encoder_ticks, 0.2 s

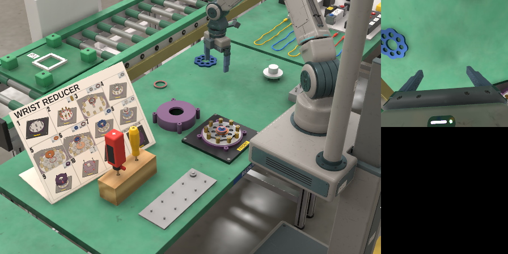R joints 34 44 27 97 -25 46 -72, 578 -137 96, -1 1 -100, -97 24 1, 110. Torso joints 601. Base. Camera -562 1339 1152, 53 -61 -59, -76 -65 0
2436,2546,2354,3156,1760,2568,1234,110,601,0,0,2048

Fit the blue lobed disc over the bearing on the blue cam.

2417,2619,2329,3025,1767,2612,1252,110,601,0,0,2048
